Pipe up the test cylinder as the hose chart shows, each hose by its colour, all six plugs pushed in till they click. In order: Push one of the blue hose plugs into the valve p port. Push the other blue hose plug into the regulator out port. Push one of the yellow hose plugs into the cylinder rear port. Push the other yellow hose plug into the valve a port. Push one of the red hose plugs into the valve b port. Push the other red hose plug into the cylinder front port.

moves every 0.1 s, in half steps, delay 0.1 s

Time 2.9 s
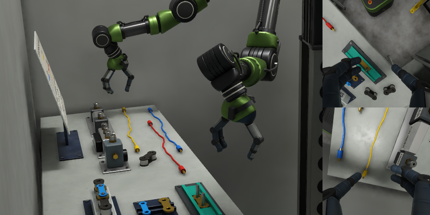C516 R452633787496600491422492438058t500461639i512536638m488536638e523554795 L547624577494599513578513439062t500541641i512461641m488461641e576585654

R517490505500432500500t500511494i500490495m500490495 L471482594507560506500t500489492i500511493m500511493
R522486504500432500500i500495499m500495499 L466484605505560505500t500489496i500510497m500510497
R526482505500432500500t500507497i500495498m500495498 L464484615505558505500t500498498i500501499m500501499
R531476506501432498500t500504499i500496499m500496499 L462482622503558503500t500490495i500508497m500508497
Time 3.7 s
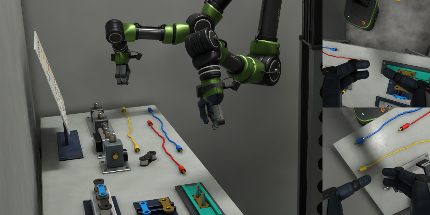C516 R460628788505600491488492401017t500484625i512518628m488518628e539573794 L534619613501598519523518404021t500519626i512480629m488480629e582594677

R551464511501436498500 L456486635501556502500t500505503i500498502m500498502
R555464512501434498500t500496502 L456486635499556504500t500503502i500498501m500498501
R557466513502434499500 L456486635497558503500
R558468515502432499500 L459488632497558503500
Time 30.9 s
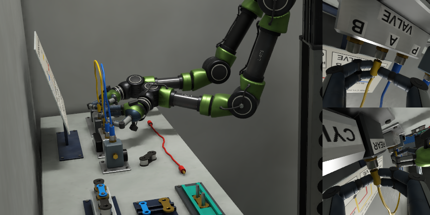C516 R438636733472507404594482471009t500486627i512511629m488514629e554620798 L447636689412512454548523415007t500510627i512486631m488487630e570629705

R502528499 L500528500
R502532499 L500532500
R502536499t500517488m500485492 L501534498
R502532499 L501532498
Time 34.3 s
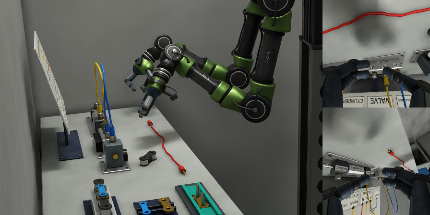C516 R475633779482572433592489463024t500479629i512520631m488520630e578630808 L480636701452588500489494401025t500522629i512479631m488479631e581632701

R600498570534496490500 L549496509493556465500
R600500570536496489500 L546496508492558469500
R600502568538496489500 L541498509489560472500
R599504565540496488500 L537498508488560474500
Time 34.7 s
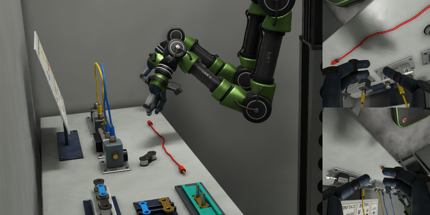C516 R491633792486585448592492462024t500479629i512520631m488520630e587632808 L489635703473596508458496410025t500522629i512479631m488479631e581632700

R597506565540496488500 L533500507488560476500
R588508558542496488500 L530502506487562480500
R579510552542496488500 L525504507486562482500
R567512543543496486500 L521506506483562485500
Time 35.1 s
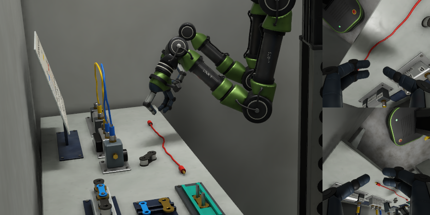C516 R507634803492595468592495462024t500479629i512520631m488520630e595633807 L495635704489599508429498430025t500522629i512479631m488479631e582632699

R555512535543496486500 L517506505483562487500
R543512526542496488500 L514506504482562489500
R532512519540496490500 L510506503484560492500
R522512510536498491500 L506508502486554496500
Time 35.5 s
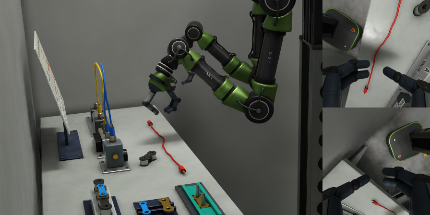C516 R516636810499600492593498463024t500479629i512520631m488520630e601633807 L498636705499600500409499459025t500522629i512479631m488479631e583632699

R513512505527498493500 L504510501490544497500
L504508501494528500500
R504504501509500498500
hold
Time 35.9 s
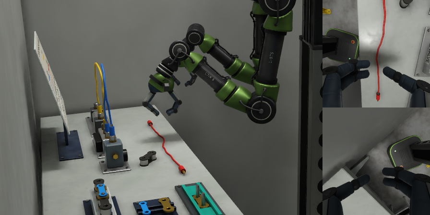C516 R519638812503600508593500464024t500479629i512520631m488520630e603633807 L499638705501600493401500485025t500522629i512479631m488479631e585632699

hold
hold
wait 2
B500500501
B503504509
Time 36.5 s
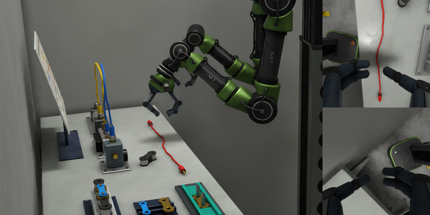C516 R519638812504599510593500463024t500479629i512520631m488520630e603633807 L499638705500600493401499487025t500522629i512479631m488479631e586632699

B508511523
B513519538
B518525551
B521529561
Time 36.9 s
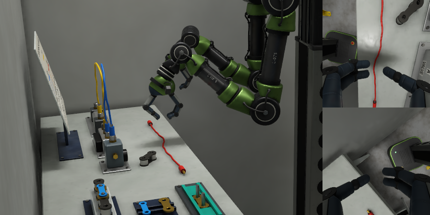C516 R511638798502599510596500471024t500479629i512520631m488520630e596633802 L499638690501600492402499478025t500522629i512479631m488479631e586632692

B522532567
B522533568
L506496502500500500500 B521531565
B518527557
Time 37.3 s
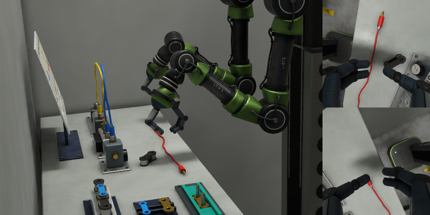C516 R493638760501599511600500491024t500479629i512520631m488520630e578633782 L504638652502600493409499459025t500522629i512479631m488479631e589632673

B515522546
B511515532
B505507516
hold
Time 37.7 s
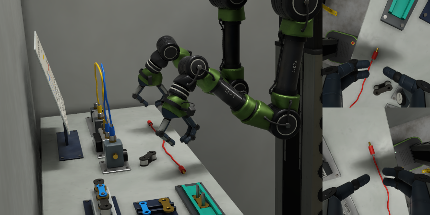C516 R487638735499599511600500504024t500479629i512520631m488520630e567633766 L511639630503600494415500448025t500522629i512479631m488479631e593632660

R502500509
hold
hold
hold
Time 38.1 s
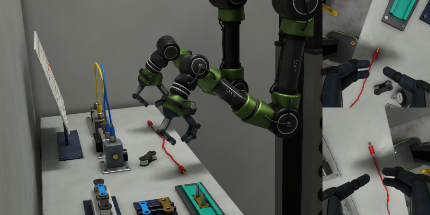C516 R488638737499599510600500504024t500479629i512520631m488520630e566633766 L512638631503600493415499448025t500522629i512479631m488479631e593632659

hold
hold
hold
hold
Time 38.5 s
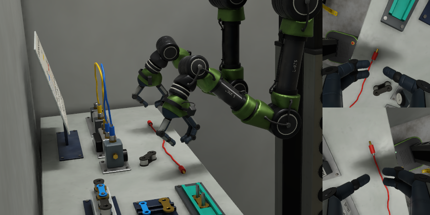C516 R487638736499599511600500504024t500479629i512520631m488520630e566633766 L511638630503600494415500448025t500522629i512479631m488479631e593632659

hold
hold
R500486506500502500500 L502488501500494500500
R498480514500504500500 L502480501500488500500
R493500533500506500500 L504498501498486499500
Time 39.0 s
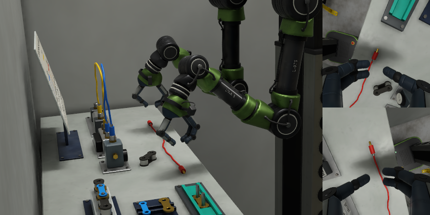C516 R487638736499599511600500504024t500479629i512520631m488520630e566633766 L511638630503600494415500447025t500522629i512479631m488479631e593632659

R489534551500506500500 L504528501497488497500
R488564561 L506560502497500497500
R488578561 L506578502497512497500
R492572546499498502500 L506576502498518499500
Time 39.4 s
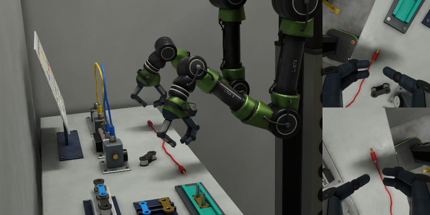C516 R486641743500599511600500501024t500479629i512520631m488520630e569633767 L512641630505600493418500442025t500522629i512479631m488479631e594632660

R496560530499494502500 L506562500498518499500
R498538514 L504538499
R500518506500496500500 L502520501
L500506500500504500500
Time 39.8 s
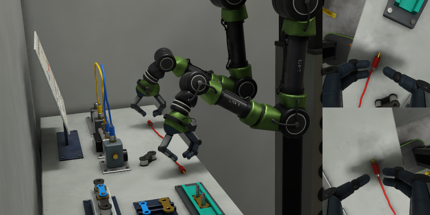C516 R484652749500599510600500503024t500479629i512520631m488520630e577632769 L512652630505599491413500450025t500522629i512479631m488479631e601633661

L502502501500502500500
hold
hold
L502498501
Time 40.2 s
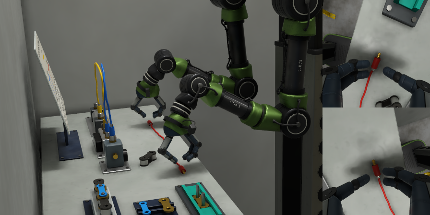C516 R484652750500599510600500503024t500479629i512520631m488520630e577632769 L512653630505599491413500451025t500522629i512479631m488479631e601633661

R502502499t500498500i500502500m500502500 L502500501t500501500i500499500m500499500
R502512499 L503510503
R504524499500502500500 L503522503500498500500
R504534501500504500500 L503534503i500499500m500499500
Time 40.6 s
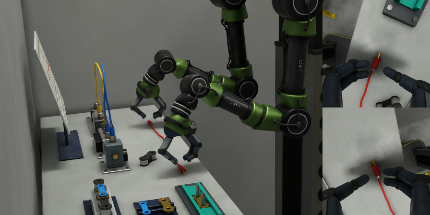C516 R484654749500599510600500503027t500477629i512522631m488522630e577632769 L512653631505599491413500451027t500523629i512479631m488479631e602633661

R504538501 L503538503
R504534501 L503534503
R502526501 L502526501
R502516501 L502516501
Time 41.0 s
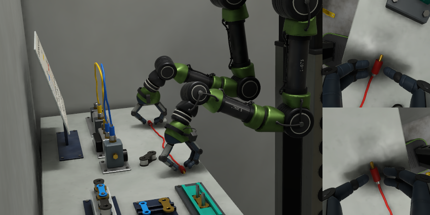C516 R485659749500599510600500502028t500477629i512522631m488522630e579632770 L513659631505599491413500451027t500523629i512478631m488478631e604633662

hold
hold
hold
Rt500503501i500496500m500496501 Lt500496500i500504500m500504500
R502502501500500500500t500504501i500495500 Li500505500m500505500
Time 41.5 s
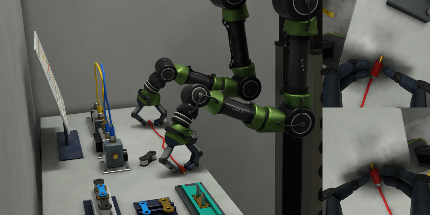C516 R484661749500599510600500502027t500477629i512522631m488522630e580632770 L513661631505599491413500451027t500523629i512478631m488478630e605633662

Ri500495500m500495500 Lt500496500i500505500m500505500
Rt500505500i500495500m500495500 Lt500496501i500505500m500505500
Rt500505500i500495500m500495500 Lt500496501i500505500m500505500
Ri500495500m500495500 Lt500496501i500505500m500505500
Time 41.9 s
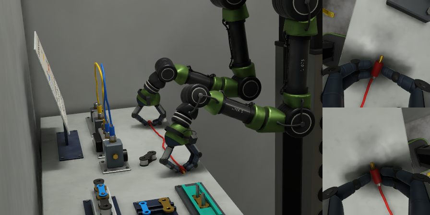C516 R484661749499599510600501502018t500482629i512517631m488517630e580632770 L512661631505599491413500451017t500518629i512483631m488483630e605633662

Rt500499500i500495500m500501500 Lt500500501i500502500m500501500
Rt500506496i500496497m500495497 Lt500493495i500504497m500506496
Rt500514491i500491494m500489494 Lt500485490i500510494m500511493
Rt500520486i500487491m500484491 Lt500481485i500514491m500516490
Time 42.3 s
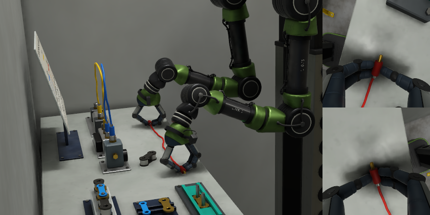C516 R484661749499599510600500502012t500484628i512512630m488515630e580632770 L512661631505599491413500451012t500516629i512487630m488485631e605633662

Rt500516489i500489493m500486493 Lt500486490i500510494m500513493
Rt500512493i500490495m500488495 Lt500489494i500509496m500512495
Rt500511494i500491495m500489495 Lt500489494m500511495
hold
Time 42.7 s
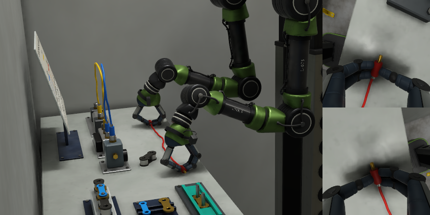C516 R484661749500599510600500502009t500487626i512512629m488514629e580632770 L513661631505599491413500451009t500513626i512488629m488486630e605633662

hold
R498482506499506502500 L498482506501500502500
R493464511495510503500 L493464513502500507500
R485450517485514510500 L484450523509500521500
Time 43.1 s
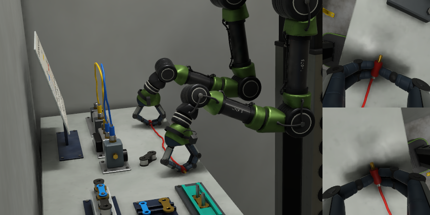C516 R484661750500599510600500501009t500487627i512512630m488514630e580632770 L513660631505599491413500451009t500513627i512488630m488485630e605633662

R479448524470516519500 L477448533516498535500
R473448532462518525500 L470448544523496547500
R465448540457518530500 L461448554525494554500
R457448547455520531500 L452448564528490557500
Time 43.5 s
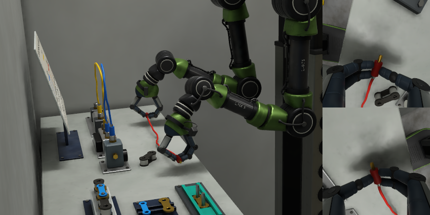C516 R481653753492600497599508492009t500487627i512512630m488514630e581632768 L508653636489599498414490449009t500513627i512488630m488485630e607633662

R449450553453520531500 L444450572528488557500t500487492i500511494m500513493
R442452555453518529500 L438452577528486557500t500488493m500512494
R439452558455518530500t500513492i500489494m500487494 L435454582528482557500t500486491i500512493m500514493
R437456558456518528500t500512493i500490495m500489495 L432458586531480556500t500484489i500513492m500515492
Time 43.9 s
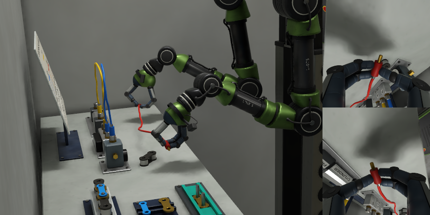C516 R472644760474593473595520477009t500487627i512512630m488514630e582631763 L499644647458590511424472441009t500513627i512488630m488486630e614633663

R438458556456516528500m500488494 L429460589531478556500t500483488i500514492m500516491
R436462554456516526500t500514491i500488494m500486493 L427464588531474554500
R435466551455516523500t500516489i500487492m500485492 L427466588532472552500t500485490i500513493m500515492
R436468545456516519500t500517488i500486491m500484491 L427468588532470552500t500487492i500512494m500513493
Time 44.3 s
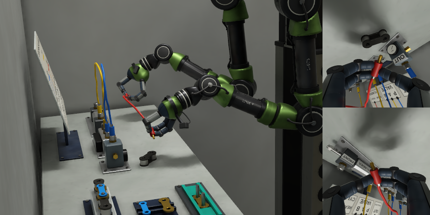C516 R461637768458578454589526463009t500487627i512512630m488514630e575632761 L486637661431571517443462427008t500512626i512488629m488486630e616632662

R438472540456514517500t500515490i500487493m500486492 L428472586532468550500t500489494i500510495m500511494
R440476532455514515500t500516490i500486492m500485492 L428474585533466548500
R441480528455514513500t500513493i500488494m500488494 L429476581533464546500
R445482521456514511500t500510495i500490495m500490495 L432480577534460542500
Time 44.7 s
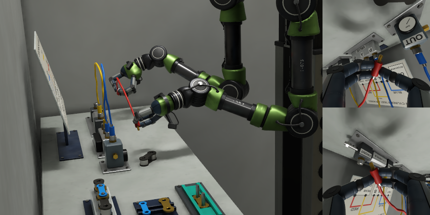C516 R450632775447560440583523449007t500488626i512512630m488513630e567633763 L473633675413547513468465412009t500513627i512488630m488486630e609633661

R449486513457514507500t500511494 L434482571533458540500
R453488506455512505500i500489494m500489494 L439486567534456538500
R455492498456512503500 L442488563535456534500t500487492i500511494m500513494
R459494489456510501500 L445492560537456531500t500485490i500513493m500515492
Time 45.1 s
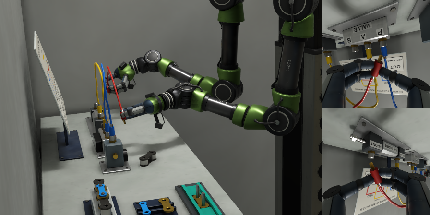C516 R441630777439541432578513438007t500488626i512512630m488513630e562633766 L462630687403524498496478403009t500513627i512488630m488486630e593632668

R465498483457510499500 L448496555538454529500t500487492i500511494m500513493
R471500478457508497500 L454500550537454524500t500485490i500513493m500515492
R476502475460508496500 L459500545536454520500t500483489i500514492m500516491
R481504470462506494500 L465502538535456515500
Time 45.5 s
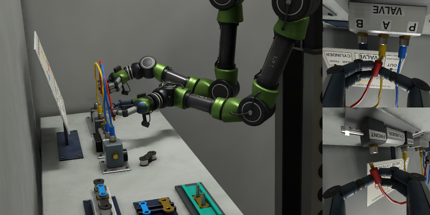C516 R434629775436523427574496433007t500488626i512512630m488513630e559633767 L452629696403510476524500403008t500513627i512488630m488486630e576626681

R483504469467504493500 L469502533534460513500
R482508475475502493500t500511494 L472504521525470509500i500515491
R480508482 L475506510515482504500
R486506490 L484506500
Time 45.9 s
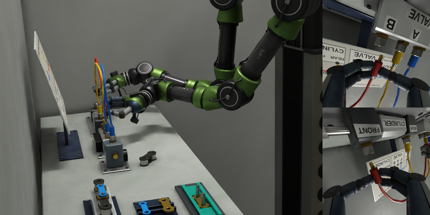C516 R430630771434511426572480433007t500488626i512512630m488513630e559633767 L446630701410508457544520413007t500512626i512488630m488487630e560616693

R493502494498500499500 Lt500487492i500512493m500513493
Lt500489494i500510495m500511495
hold
Lt500489494
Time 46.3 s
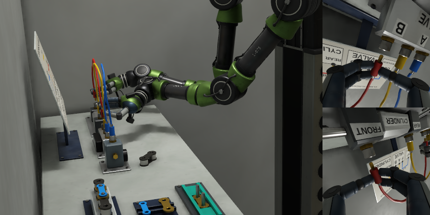C516 R428631769434510425572478434007t500488627i512512630m488513630e557633768 L444631701412509453547523415007t500512626i512488630m488487630e557613695

L502498501
hold
hold
R503496497
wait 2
